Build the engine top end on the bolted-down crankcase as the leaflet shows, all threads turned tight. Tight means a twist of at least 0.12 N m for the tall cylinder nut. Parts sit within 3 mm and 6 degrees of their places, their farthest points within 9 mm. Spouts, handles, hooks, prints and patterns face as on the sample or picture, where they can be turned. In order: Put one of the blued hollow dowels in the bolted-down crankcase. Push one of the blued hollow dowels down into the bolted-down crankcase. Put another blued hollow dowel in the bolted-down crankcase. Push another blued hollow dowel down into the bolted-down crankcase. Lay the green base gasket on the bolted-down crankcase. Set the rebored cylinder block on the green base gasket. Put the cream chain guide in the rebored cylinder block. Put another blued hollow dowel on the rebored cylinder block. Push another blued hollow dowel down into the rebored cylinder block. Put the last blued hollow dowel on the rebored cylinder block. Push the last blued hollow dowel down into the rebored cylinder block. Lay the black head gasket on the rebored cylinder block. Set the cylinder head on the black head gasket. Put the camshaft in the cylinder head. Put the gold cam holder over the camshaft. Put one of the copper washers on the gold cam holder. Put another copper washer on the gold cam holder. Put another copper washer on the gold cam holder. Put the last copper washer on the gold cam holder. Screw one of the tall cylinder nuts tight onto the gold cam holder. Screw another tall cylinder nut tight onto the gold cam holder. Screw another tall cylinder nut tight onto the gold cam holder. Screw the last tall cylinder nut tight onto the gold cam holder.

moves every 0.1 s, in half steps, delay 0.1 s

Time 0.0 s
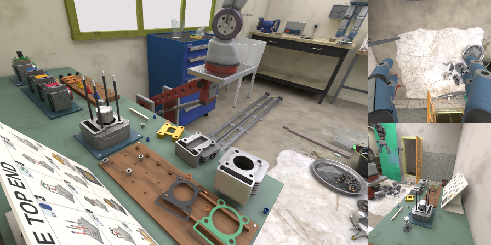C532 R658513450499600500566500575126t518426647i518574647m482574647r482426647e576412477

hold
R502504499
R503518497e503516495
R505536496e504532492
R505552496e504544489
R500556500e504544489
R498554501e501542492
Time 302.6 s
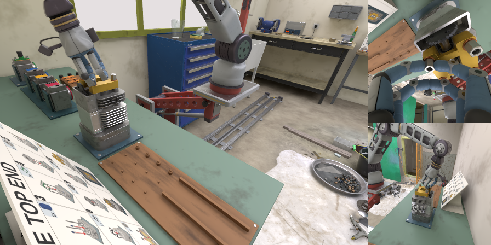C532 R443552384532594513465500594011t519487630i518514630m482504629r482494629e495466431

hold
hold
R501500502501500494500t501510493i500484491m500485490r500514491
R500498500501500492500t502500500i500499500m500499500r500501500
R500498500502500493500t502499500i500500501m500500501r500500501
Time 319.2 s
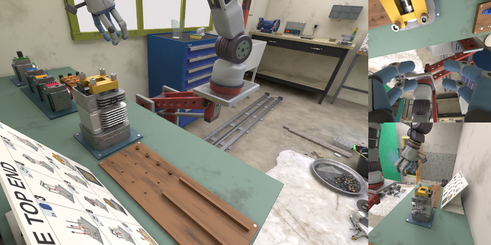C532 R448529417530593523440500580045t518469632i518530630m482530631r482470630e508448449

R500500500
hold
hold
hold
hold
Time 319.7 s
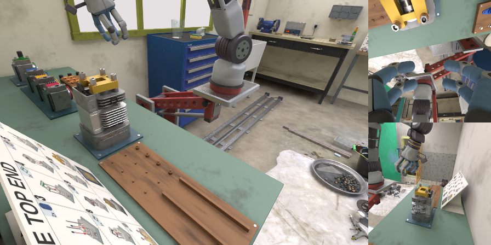C532 R448529417530593523440500580046t518469630i518531630m482530631r482470630e508448449

hold
hold
hold
hold
hold
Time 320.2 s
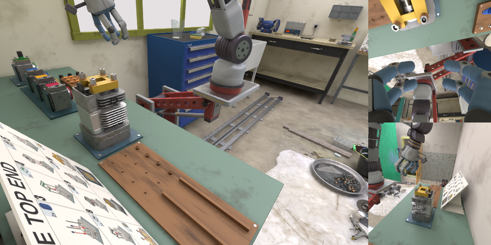C532 R448529417530593523440500580046t518469630i518531630m482530631r482470630e508448449

done
